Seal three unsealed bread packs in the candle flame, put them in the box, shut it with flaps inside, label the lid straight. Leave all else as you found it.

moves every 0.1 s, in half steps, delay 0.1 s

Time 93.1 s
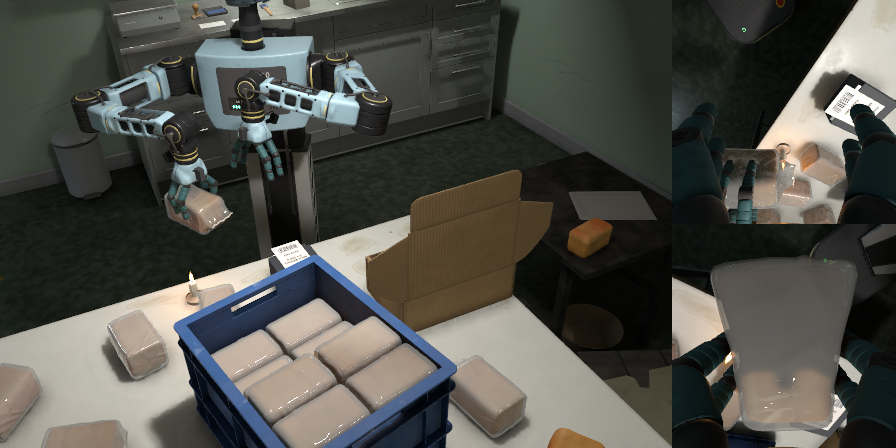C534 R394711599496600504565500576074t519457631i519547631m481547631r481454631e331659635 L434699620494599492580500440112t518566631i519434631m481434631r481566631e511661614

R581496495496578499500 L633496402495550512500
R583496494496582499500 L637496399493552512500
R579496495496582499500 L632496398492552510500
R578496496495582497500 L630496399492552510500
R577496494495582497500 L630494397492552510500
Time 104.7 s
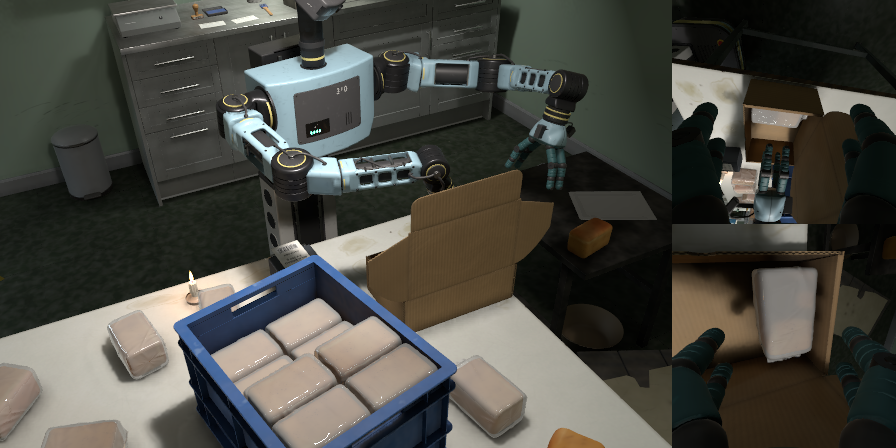C534 R557718566532594512588466532103t518440631i519559631m481559631r481441631e463668555 L608697592471594481555500416112t518566631i519434631m481434631r481566631e595664671

R403464476510576508500
R392482475513586509500
R386490475513590509500 L471498500501498498500
R386492475513592511500 L420500496505492495500
R383494473513594511500 L368502496508486492500
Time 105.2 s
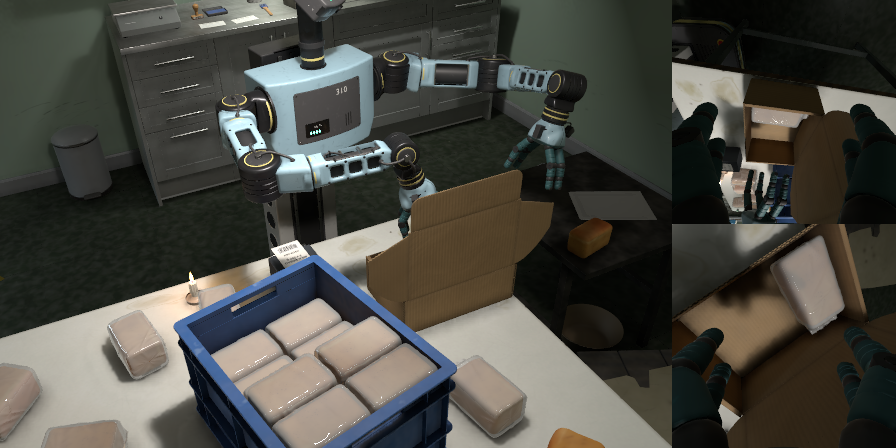C534 R541712562532595503594469488105t518440631i519560631m481560631r481440631e447663547 L607697591471594481555500416112t518566631i519434631m481434631r481566631e595664671

R383494473513594511500e417486485 L335502494510482489500
R383494473513594509500 L318502495510480489500e499498490
R385494473513594509500 L314504494510480491500
R385494473513592509500 L314504492510482491500
R385496473514592505500 L314504494510482491500
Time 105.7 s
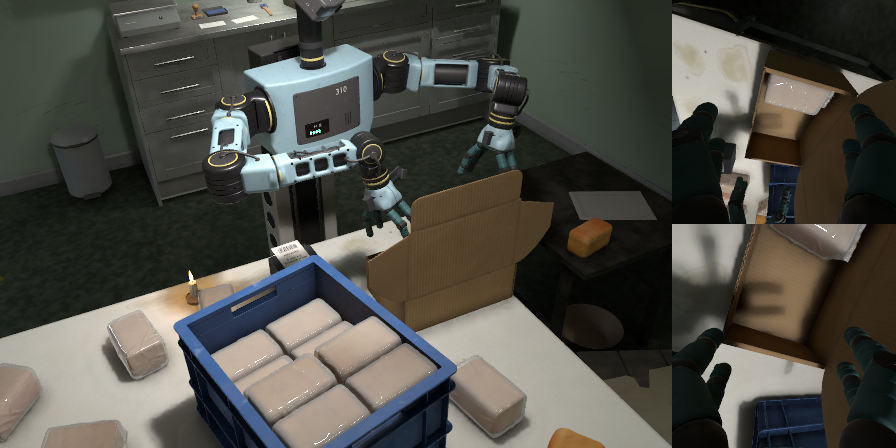C534 R516711555524597492565478427105t518440631i519560631m481560631r481440631e430660544 L575698590481597484565500424112t518566631i519434631m481434631r481566631e595664672

R385496471513592501500 L316504491510482491500
R383496471512594497500 L314502494510480491500
R383494473512594493500 L314504494510480491500e458494366
R383494473512594493500 L314504494510480489500
R385494473512594491500 L341504495508484492500
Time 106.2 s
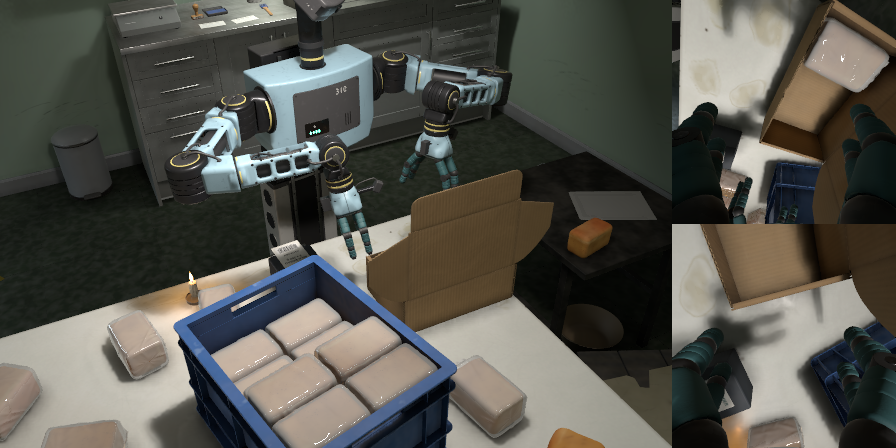C534 R494710549519597487509485402105t518440631i519560631m481560631r481440631e410661546 L539699587490599489575500433112t518566631i519434631m481434631r481566631e592665654

R385494473510594491500e396490546 L394502497505490495500
R388494474510594491500 L447500502
R388494476511592493500
R390494476510592491500
R388494474510592491500
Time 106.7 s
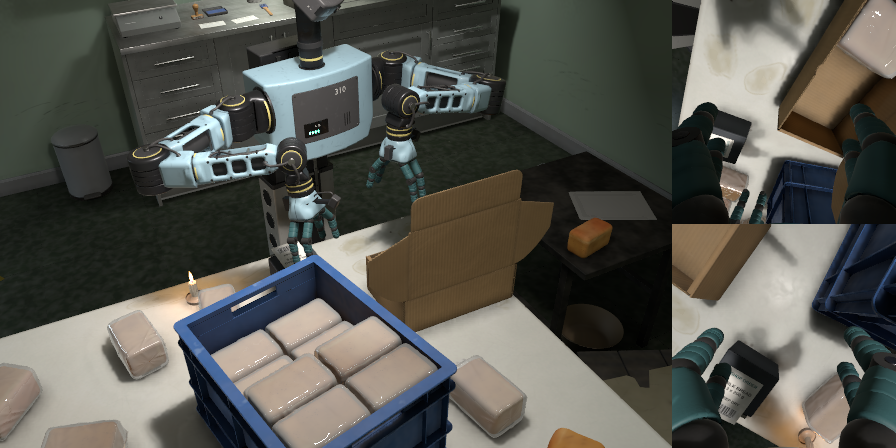C534 R472709543517597483449494414105t518440631i519560631m481560631r481440631e388660555 L522699587494599492578500438112t518566631i519434631m481434631r481566631e584663637

R403496476511582493500
R434496487507554496500
R467498494504528499500
hold
hold
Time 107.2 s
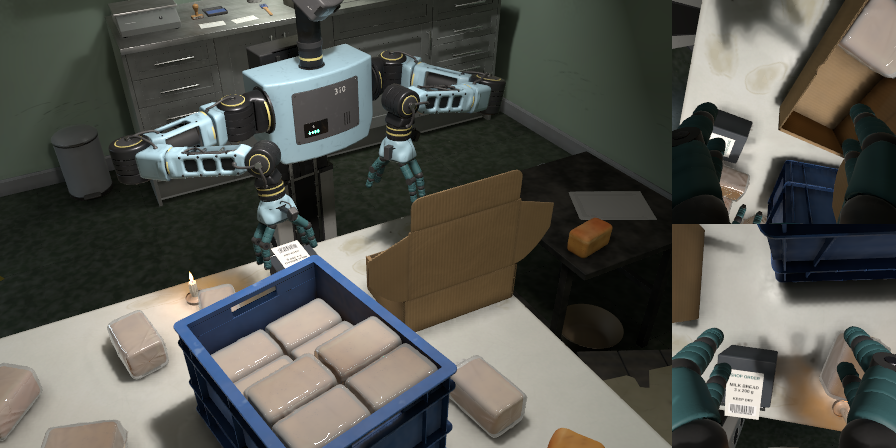C534 R457708539514597482418501443105t518440631i519560631m481560631r481440631e375659566 L522699587494599492578500438112t518566631i519434631m481434631r481566631e584663637

hold
hold
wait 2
R503498503 L501500504
hold
hold
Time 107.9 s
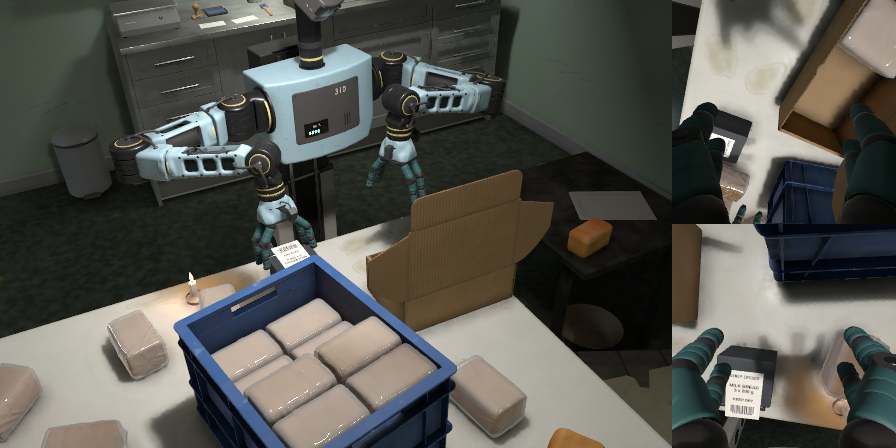C534 R457708539513597482418500443105t518440631i519560631m481560631r481440631e375659566 L522699587494599492578500438112t518566631i519434631m481434631r481566631e584663637

R501498504
hold
hold
B498499500
B493495500
B486489501
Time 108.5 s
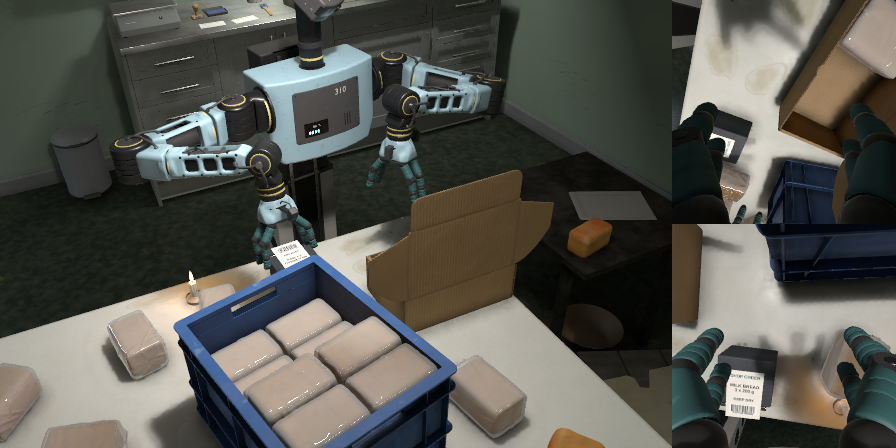C534 R457708539513597482418500443105t518440631i519560631m481560631r481440631e375659566 L522699587494599492578500438112t518566631i519434631m481434631r481566631e584663638

B477482502
B469476502
B462471502
B456467502
B451463502
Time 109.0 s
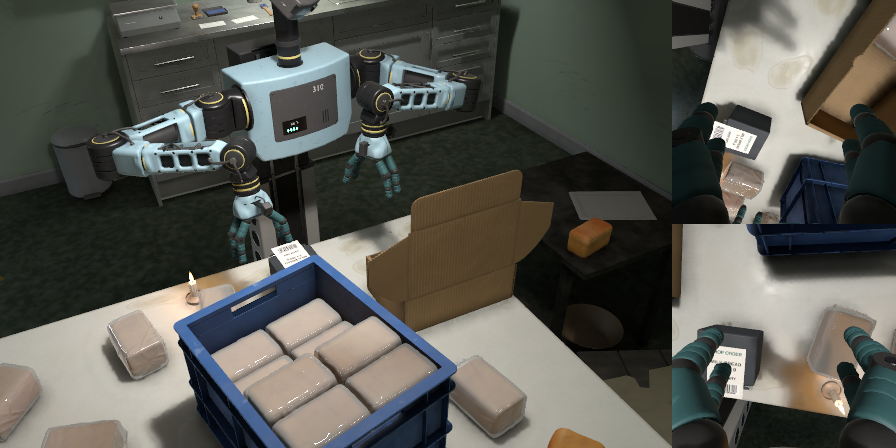C534 R440708546513597482418500443105t518440631i519560631m481560631r481440631e361659572 L505699594494599492579500438112t518566631i519434631m481434631r481566631e569663644

B447460503
B445458503
B443457503
B443457503
B445458503
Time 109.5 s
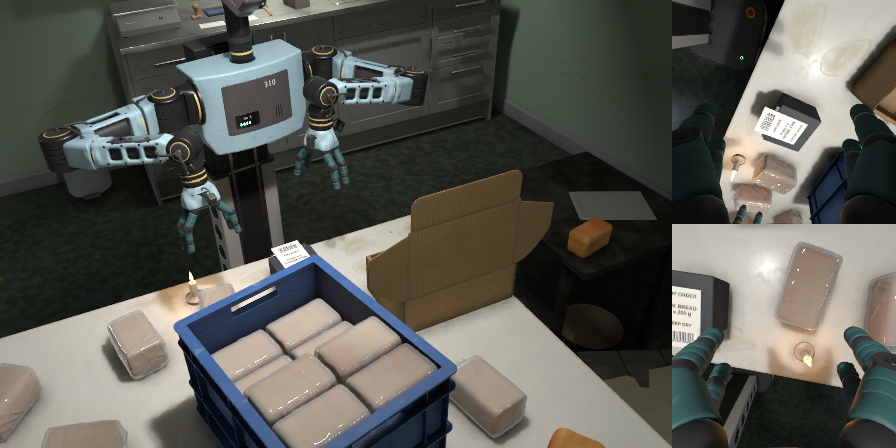C534 R408708559513597482419500442105t518440631i519560631m481560631r481440631e330659583 L473699607494599492579500439112t518566631i519434631m481434631r481566631e537663657

B448460503
B451463502
B456467502
B463472502
B470477502
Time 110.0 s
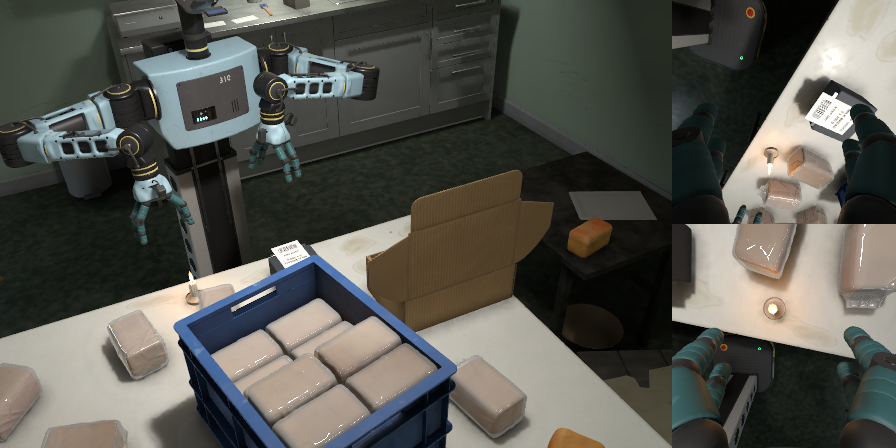C534 R381708569513597482419500441105t518440631i519560631m481560631r481440631e300659593 L445699618494599492580500440112t518566631i519434631m481434631r481566631e506663670

B477483501
B485489501
L505500503
hold
hold
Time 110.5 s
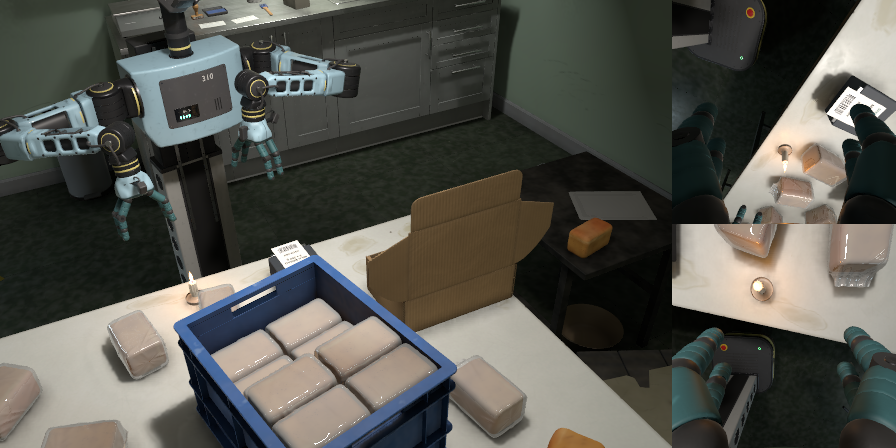C534 R369708573514597482419500441105t518440631i519560631m481560631r481440631e288659597 L433699623494599492580500440112t518566631i519434631m481434631r481566631e494663675

hold
hold
hold
R495506450
R492512394
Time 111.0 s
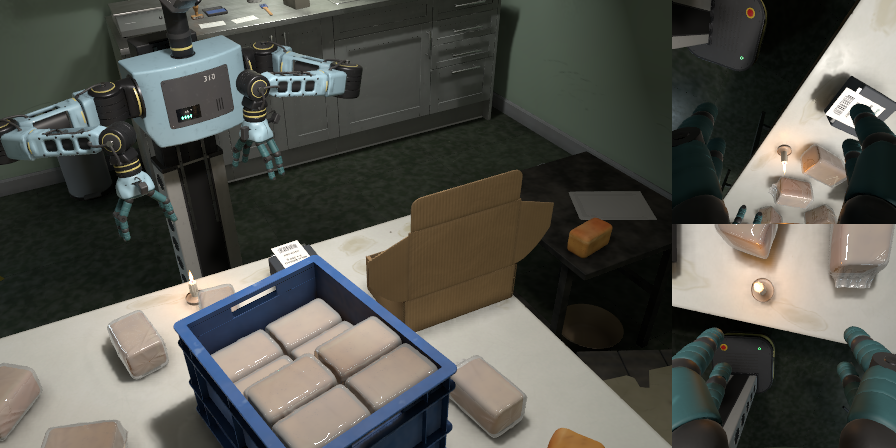C534 R370708573513597482419500441105t518440631i519560631m481560631r481440631e288659597 L434699622494599492580500440112t518566631i519434631m481434631r481566631e494663675

R489520350
R486522332
R483522329 L501500502
R483520329
R483520329496502499500
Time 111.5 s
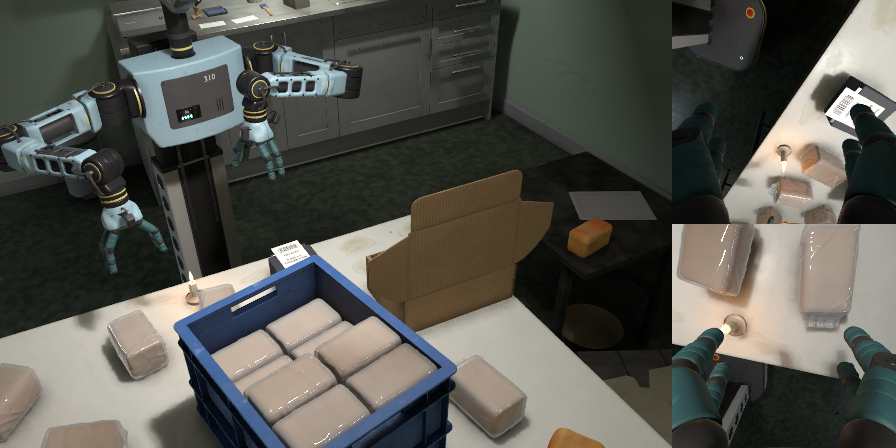C534 R368712543513598484419501441105t518440631i519560631m481560631r481440631e293660592 L434699622494599492580500440112t518566631i519434631m481434631r481566631e494663675

R485520336e578510450
R489514381e559504466
R493506434
hold
hold
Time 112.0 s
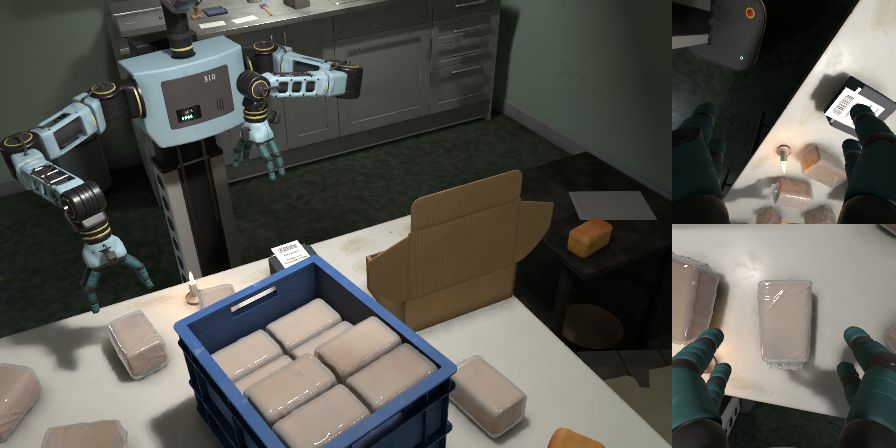C534 R366716518514598483419501441105t518440631i519560631m481560631r481440631e306662584 L434699622494599492580500440112t518566631i519434631m481434631r481566631e494663675

hold
hold
hold
hold
R502498501
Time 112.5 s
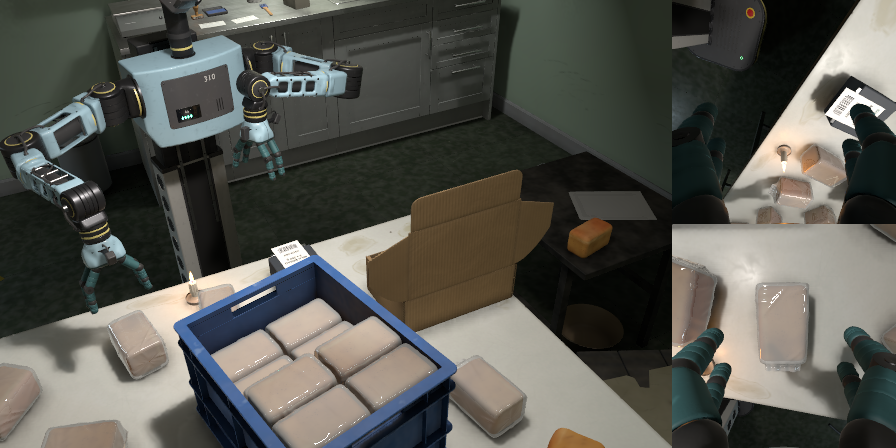C534 R366715518514597482419500441105t518440631i519560631m481560631r481440631e306662584 L434699622494599492580500440112t518566631i519434631m481434631r481566631e494663675

hold
R502498501
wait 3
R504540501508500508500
R508584498519500516500
R511620495528500521500
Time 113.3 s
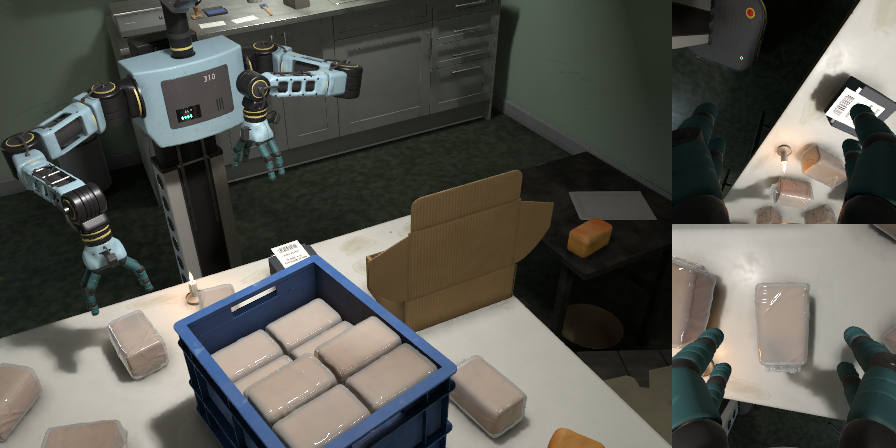C534 R366718518512598484419500441105t518440631i519560631m481560631r481440631e307662584 L434699622494599492580500440112t518566631i519434631m481434631r481566631e494663675

R512630493531502523500
R510616497523502517500
R504598501
R501580504503500505500
R499566504
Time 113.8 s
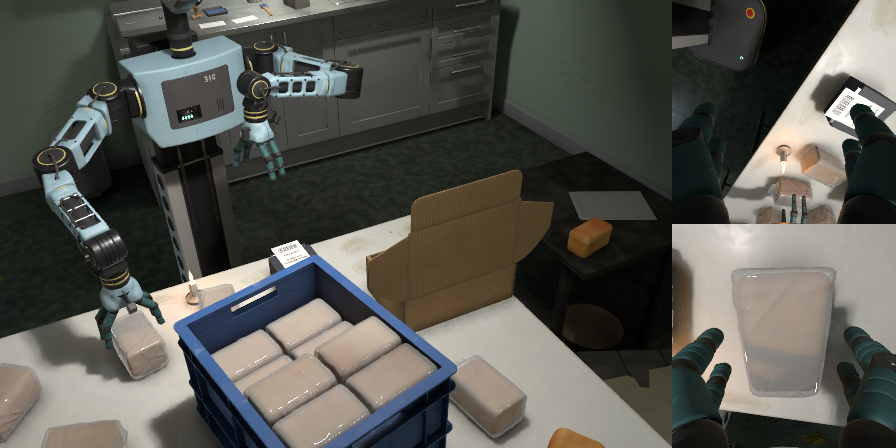C534 R368741516501600500419501442105t518440631i519560631m481560631r481440631e324670579 L434700622494599492580500440112t518566631i519434631m481434631r481566631e494663675

R499546504
hold
hold
Rt500506500i500495500m500495500r500505500
hold
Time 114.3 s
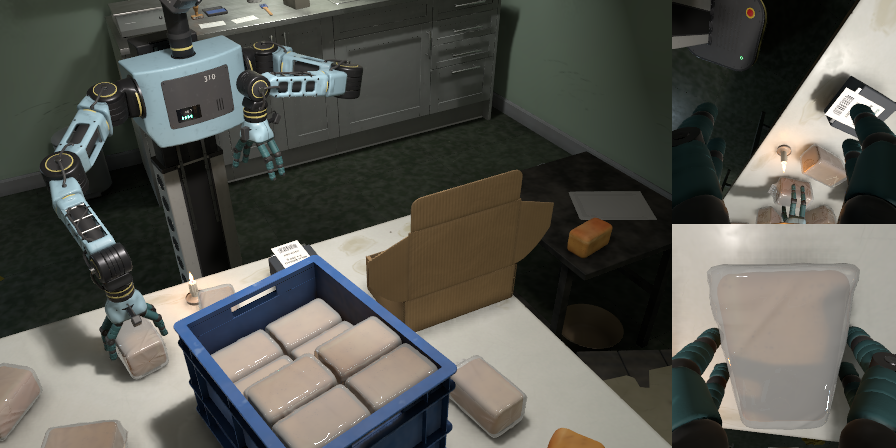C534 R368748516500600500419500442104t518440631i519560631m481560631r481440631e327674579 L434699622494599492580500440112t518566631i519434631m481434631r481566631e494663675

Rt500505500i500495500m500495500r500505500
Rt500505500i500496500m500495500r500505500
Rt500505500i500496500m500495500r500505500
Rt500505500i500496500m500495500r500505500
Rt500506500i500496500m500495500r500505500
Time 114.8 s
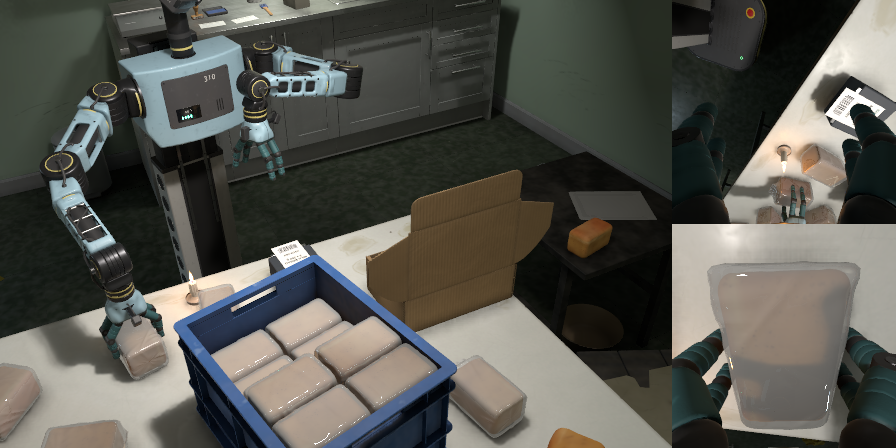C534 R368748516500600500419500442088t518449631i519553631m481552631r481448631e327674579 L434699622494599492580500440112t518566631i519434631m481434631r481566631e494663675

Rt500506500i500495500m500495500r500505500
Rt500506500i500495500m500494500r500505500
Rt500506500i500495500r500506500
Rt500506500i500501500m500494500
Rt500506500i500501500m500494500r500506500
Rt500502500i500498500m500498500r500502500
Rt500505501i500491501m500493501r500507501
Ri500490501m500492501r500507501
hold
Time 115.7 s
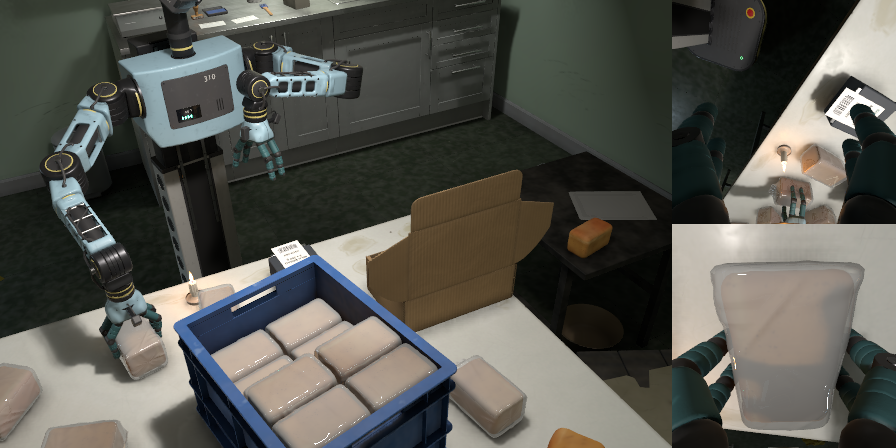C534 R368748517500600500419500442081t518454631i519552631m481549631r481452631e327674579 L434699622494599492580500440112t518566631i519434631m481434631r481566631e494663675

hold
hold
hold
hold
R499496504
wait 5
R501466504e497480497
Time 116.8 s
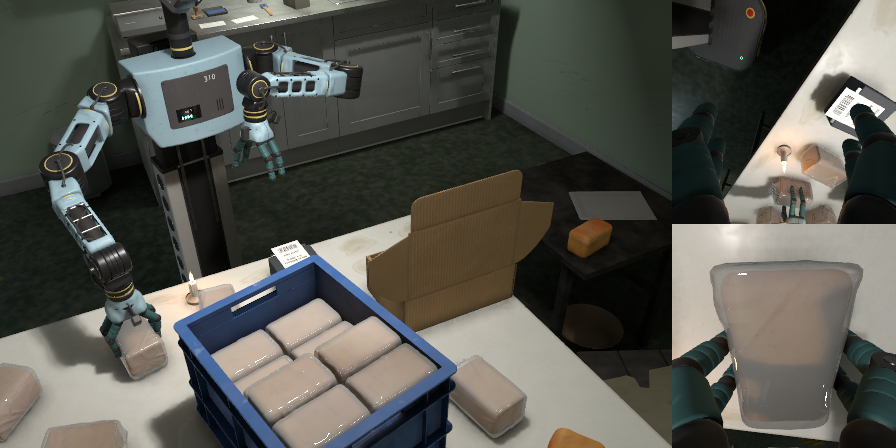C534 R367748517500600500419500442077t518456631i519549631m481547631r481454631e326674579 L434699622494599492580500440112t518566631i519434631m481434631r481566631e494663675

R501434504
R501406502
R499392504
R499378504
R500372508500496500500
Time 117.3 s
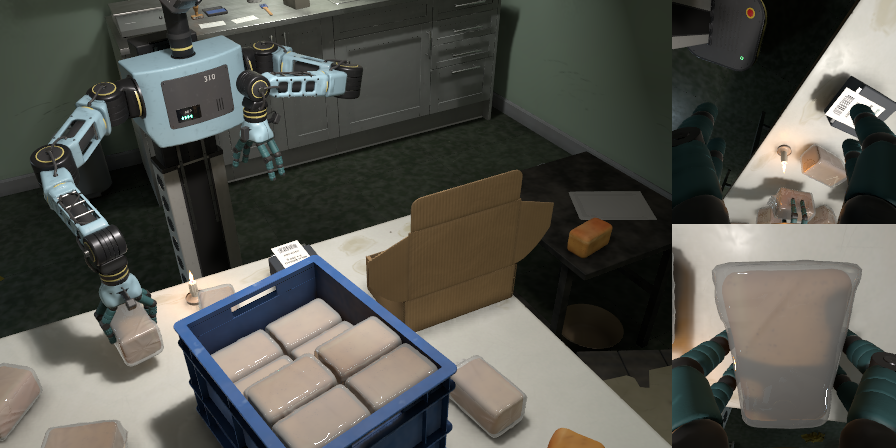C534 R367737516500600499419500442077t518456631i519549631m481547631r481454631e323669579 L434699622494599492580500440112t518566631i519434631m481434631r481566631e494663675

R500386523500480500500
R498414540499458498500
R497448559499434498500
R496472569499418496500e443490519
R496488578499408496500e442490522
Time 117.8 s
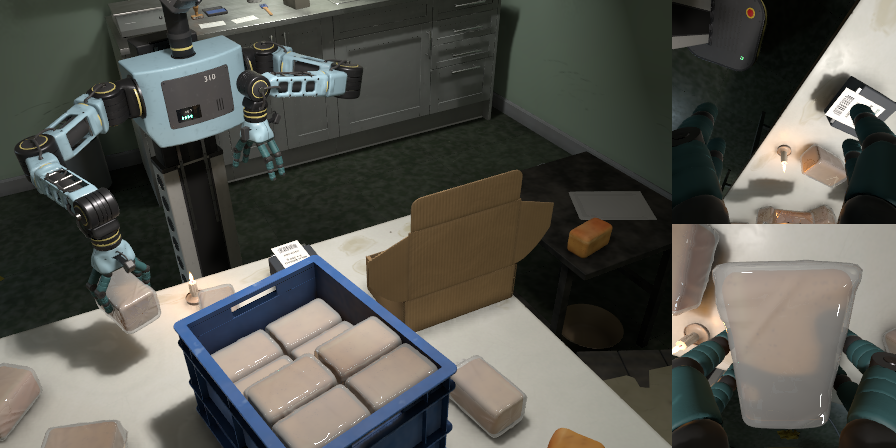C534 R367718521501600498430500429077t518456631i519549631m481547631r481454631e316662580 L434699622494599492580500440112t518566631i519434631m481434631r481566631e494663675

R497496582499406496500
R497498583499404496500
R497498583501404496500
R497498583503404495500
R497498582503404495500
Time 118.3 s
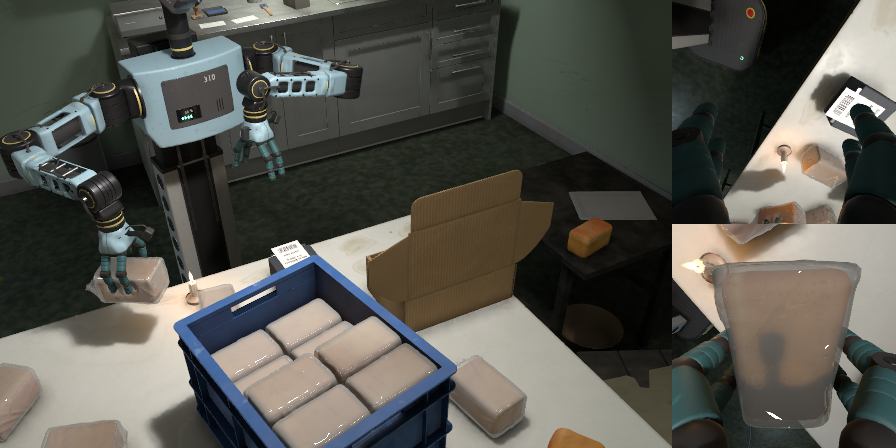C534 R366717536504600498485499401077t518456631i519549631m481547631r481454631e304661585 L434699622494599492580500440112t518566631i519434631m481434631r481566631e494663675

R497498582505404495500
R497498582505404495500
R499498581505404495500
R499498581505404495500
R501498581505404497500
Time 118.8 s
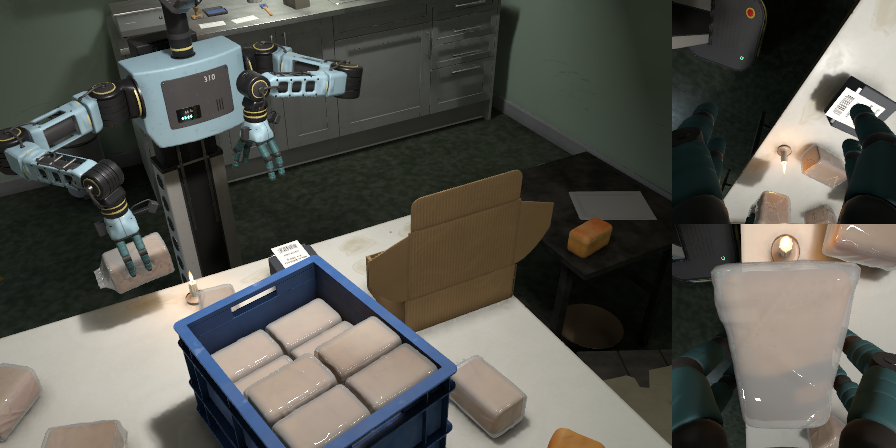C534 R366717553507600504553500415077t518456631i519549631m481547631r481454631e297661590 L434699622494599492580500440112t518566631i519434631m481434631r481566631e494663675

R503498582505404497500
R505498581506402498500
R507498581508402498500
R509498580508404500500e505498495
R511498580508404500500e510496491
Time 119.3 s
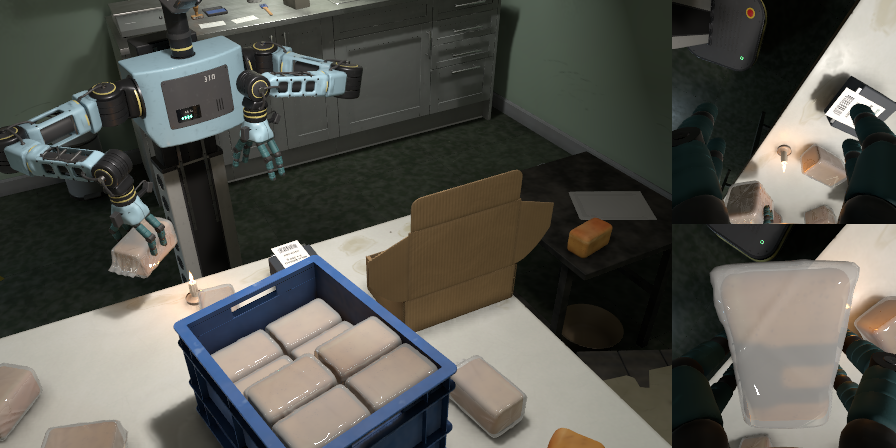C534 R366717568504599511594500466077t518456631i519549631m481547631r481454631e294662592 L434699622494599492580500440112t518566631i519434631m481434631r481566631e494663675

R513498579506404500500
R514502577506408500500
R512516569506418500500
R511536555506434500500
R506566538504458501500
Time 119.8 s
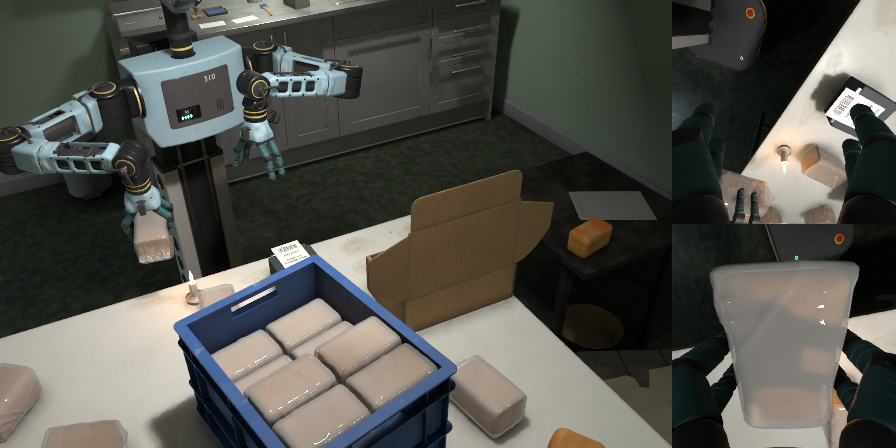C534 R368717581496599515598501522077t518456631i519549631m481547631r481454631e296662590 L434699622494599492580500440112t518566631i519434631m481434631r481566631e494663675

R504584522
R501570510
R500542506
hold
hold
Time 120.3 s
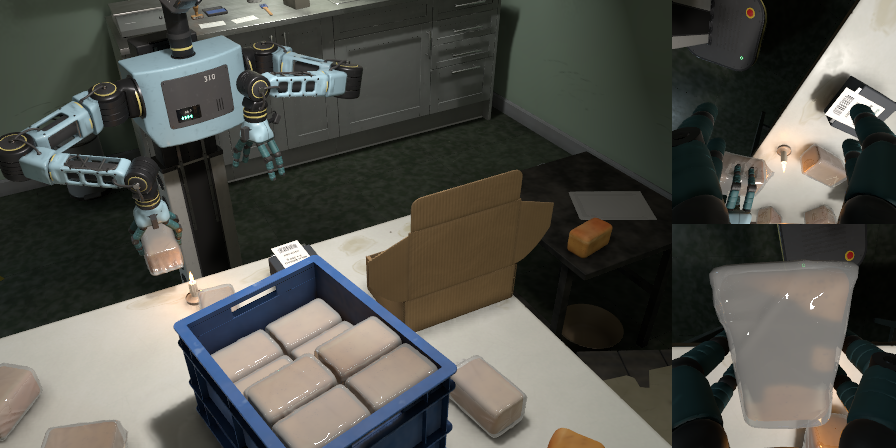C534 R369730586493598516592501540077t518456631i519549631m481547631r481454631e298665589 L434699622494599492580500440112t518566631i519434631m481434631r481566631e494663675

hold
R501498502
hold
hold
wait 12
R506504492
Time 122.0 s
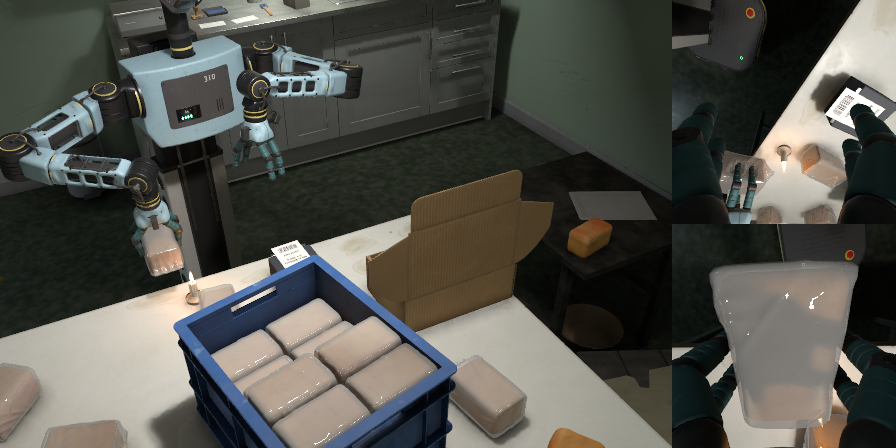C534 R369731586493599516592500539077t518456631i519549631m481547631r481454631e298665589 L434699622494599492580500440112t518566631i519434631m481434631r481566631e494663675

R511512480
R517518471
R518518468499500498500
R519512478
R516504491
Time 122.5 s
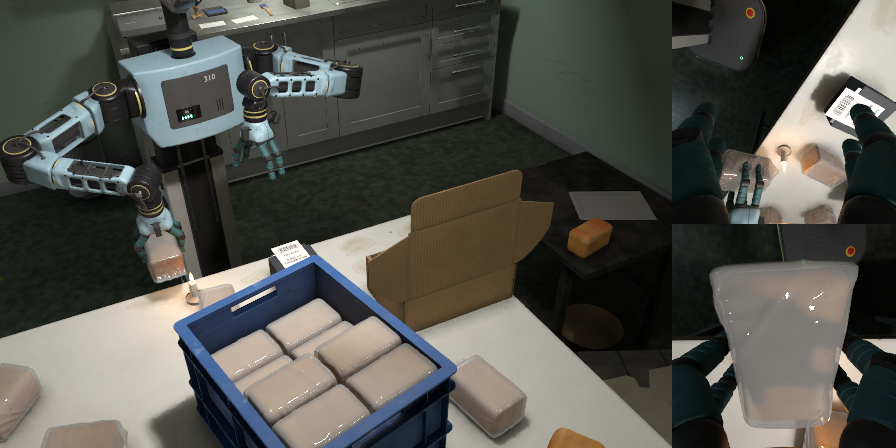C534 R371734581493598516592500539077t518456631i519549631m481547631r481454631e301667587 L434699622494599492580500440112t518566631i519434631m481434631r481566631e494663675

R515500502
R514498507500500500500
R515498508
R517498508
R517498508
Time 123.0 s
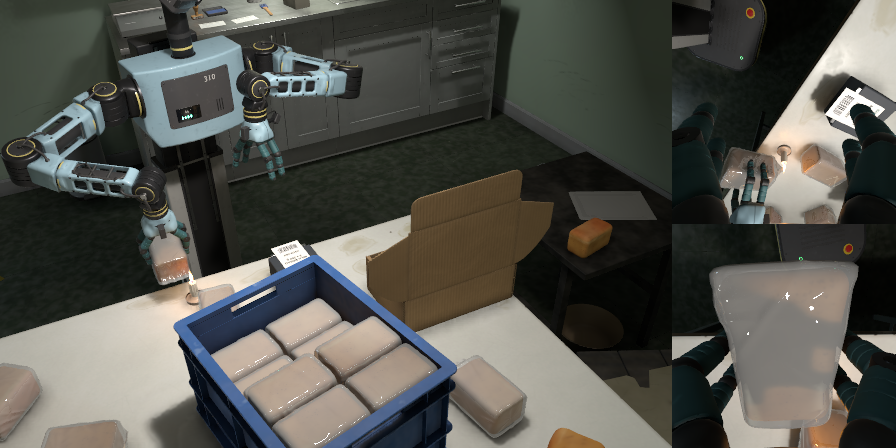C534 R374734581493598516592500540077t518456631i519549631m481547631r481454631e303668586 L434699622494599492580500440112t518566631i519434631m481434631r481566631e494663675

R515498508e516498491
R515496508e514496492
R515496508
R515496508
R515498508
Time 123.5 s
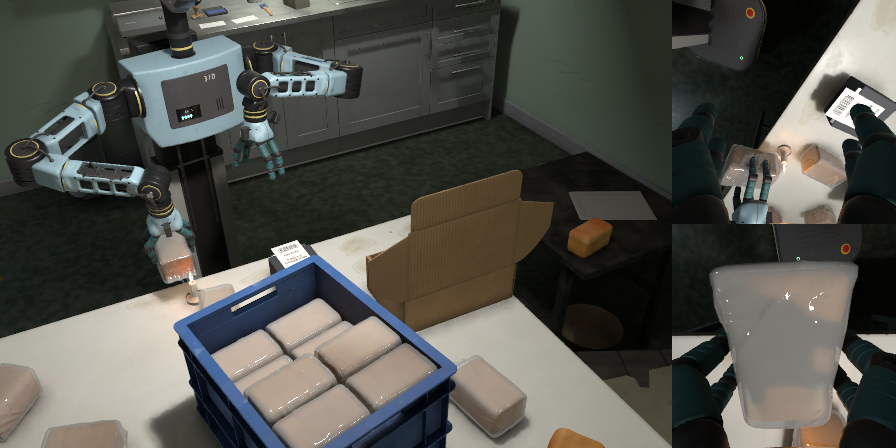C534 R377734582493598516592500540077t518456631i519549631m481547631r481454631e306667585 L434699622494599492580500440112t518566631i519434631m481434631r481566631e494663675

R515498510
R515498510
R515498508
R515498508
R515496508
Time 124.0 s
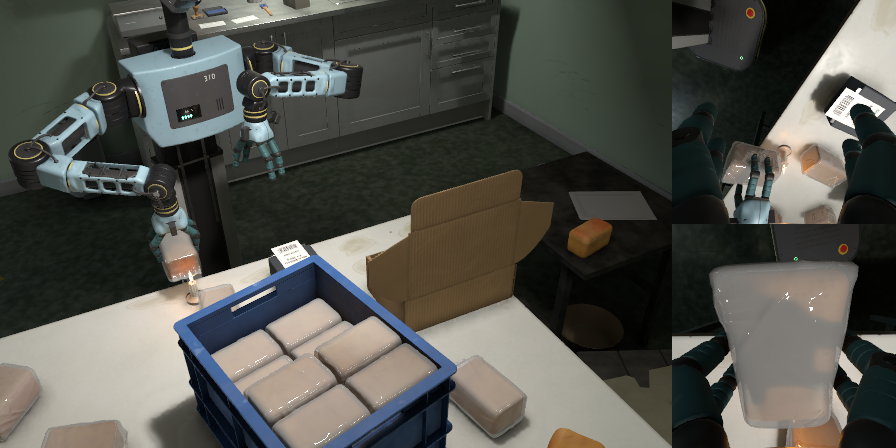C534 R380734584493598516592500540077t519456631i519549631m481547631r481454631e308668583 L434699622494599492580500440112t518566631i519434631m481434631r481566631e494663675

R515496508
R515496508
R515498508
R515498508
R515498508
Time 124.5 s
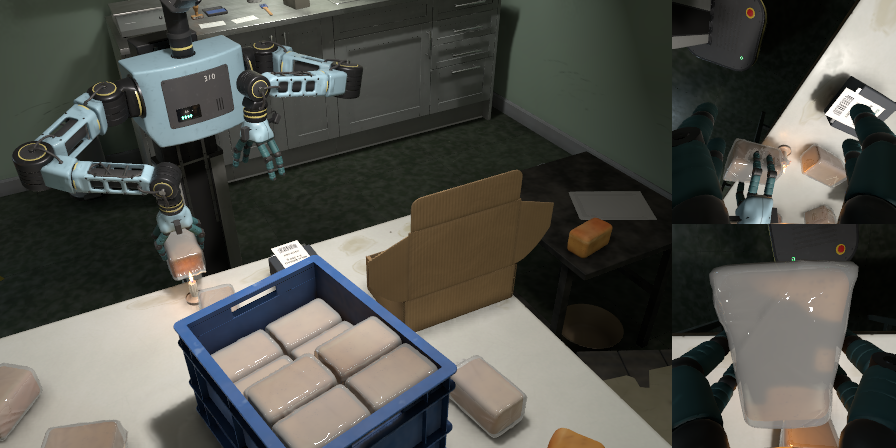C534 R383734585493598516592500540077t518456631i519549631m481547631r481454631e311669582 L434699622494599492580500440112t518566631i519434631m481434631r481566631e494663675

R515498508
R515498508
R515498510
R515496510
R515496508
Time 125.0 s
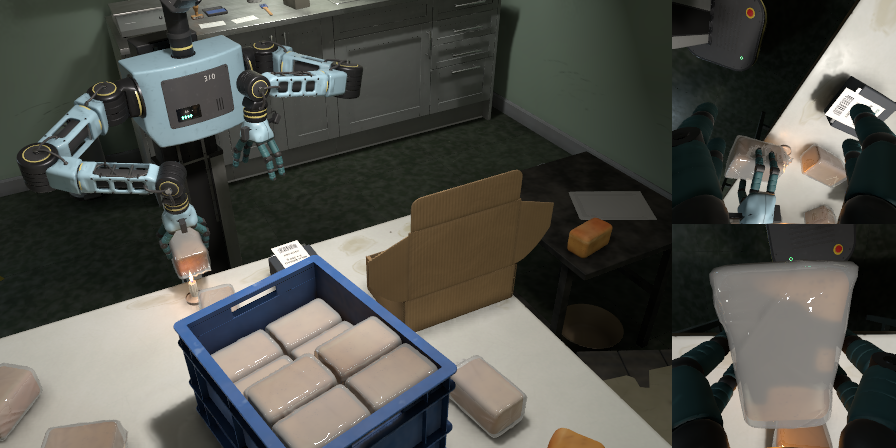C534 R386734586493598516592500540077t519456631i519549631m481547631r481454631e314669581 L434699622494599492580500440112t518566631i519434631m481434631r481566631e494663675

R515496508
R515498508
R515498508
R515498508
R515498508
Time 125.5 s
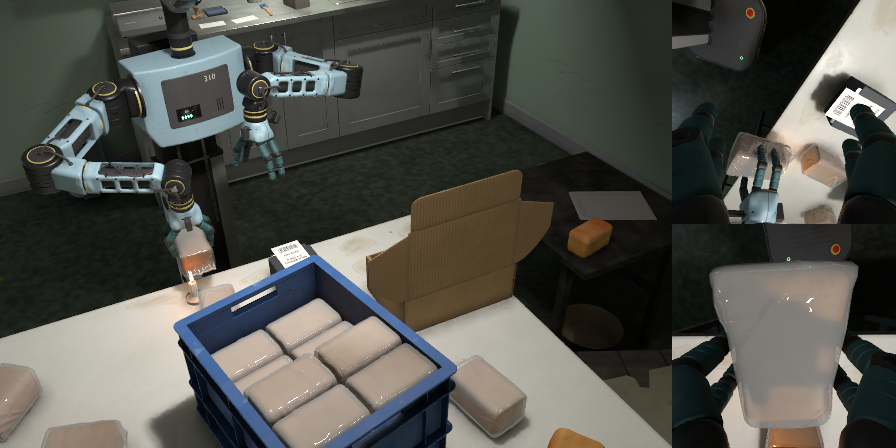C534 R389734588493598516592500540077t518456631i519549631m481547631r481454631e316670581 L434699622494599492580500440112t518566631i519434631m481434631r481566631e494663675

R515498508
R515498508
R515498508
R515494510
R511482524500498500500
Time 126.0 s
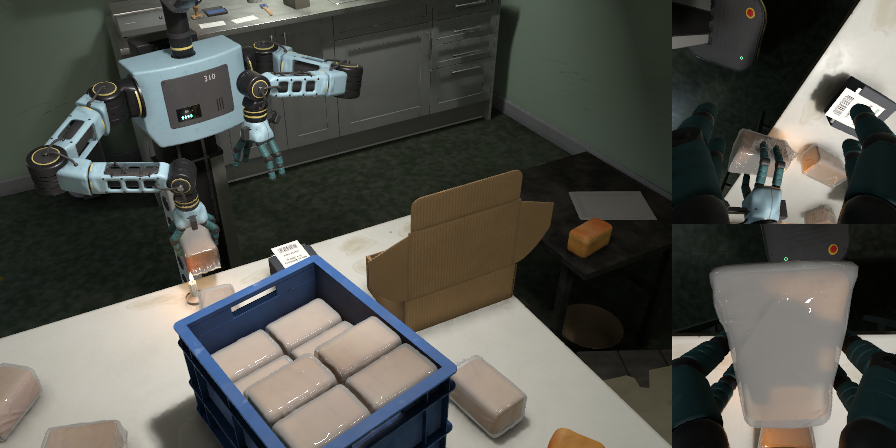C534 R392734589493598516592500540077t519456631i519549631m481547631r481454631e319670580 L434699622494599492580500440112t518566631i519434631m481434631r481566631e494663675

R504462538498492499500
R502432545495472495500e505472495
R503404543489448490500e509460494
R504386538485430490500e512454493
R505384534483424490500e512452493
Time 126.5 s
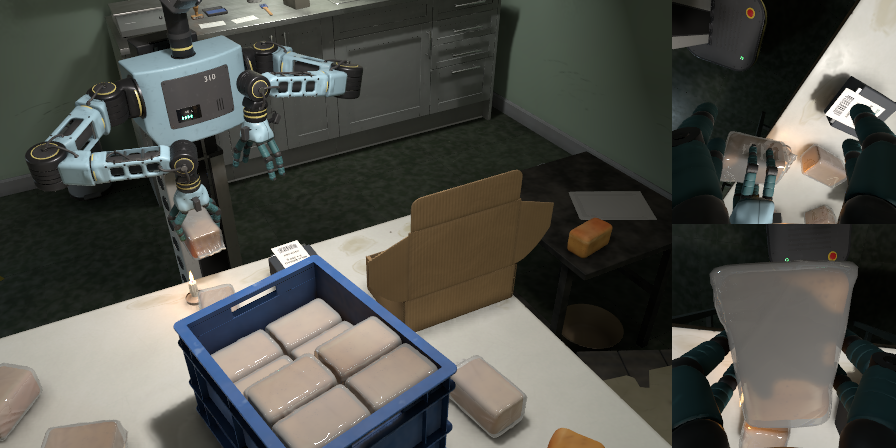C534 R393724595494599511584499554077t519456631i519549631m481547631r481454631e321667579 L434699622494599492580500440112t518566631i519434631m481434631r481566631e494663675

R502412524488442493500
Rr500505500
R500478508
hold
R501496502500498500500
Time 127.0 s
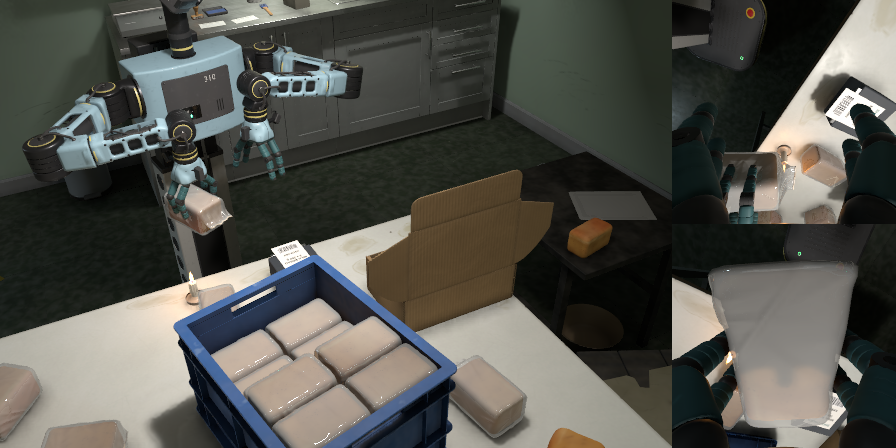C534 R394711599496600503564500577077t519456631i519549631m481547631r481455631e322661578 L434699622494599492580500440112t518566631i519434631m481434631r481566631e494663675

hold
hold
hold
hold
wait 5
R541498508499512498500 L553496506497506503500
